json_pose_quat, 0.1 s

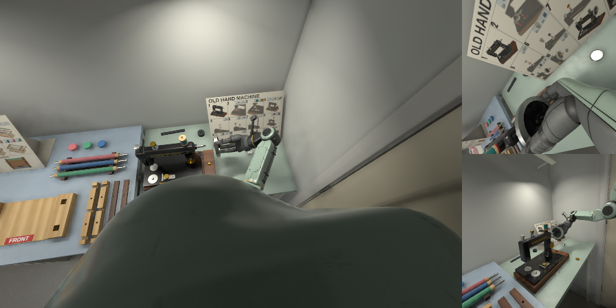R 546 -136 202, 23 97 -8, 41 -17 -90, 109, tips 18 -6 149, 27 122 150, 5 122 150, -16 117 145. Base. Camera 90 -24 981, 43 -17 -89, -36 -93 0
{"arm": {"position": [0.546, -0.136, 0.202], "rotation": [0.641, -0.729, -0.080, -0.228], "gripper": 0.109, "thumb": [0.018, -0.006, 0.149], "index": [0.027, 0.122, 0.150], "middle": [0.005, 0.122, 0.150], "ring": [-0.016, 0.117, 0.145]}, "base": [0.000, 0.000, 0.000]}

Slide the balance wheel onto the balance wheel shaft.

{"arm": {"position": [0.554, -0.112, 0.210], "rotation": [0.666, -0.707, -0.064, -0.229], "gripper": 0.094, "thumb": [0.020, 0.029, 0.152], "index": [0.027, 0.098, 0.154], "middle": [0.005, 0.107, 0.150]}}
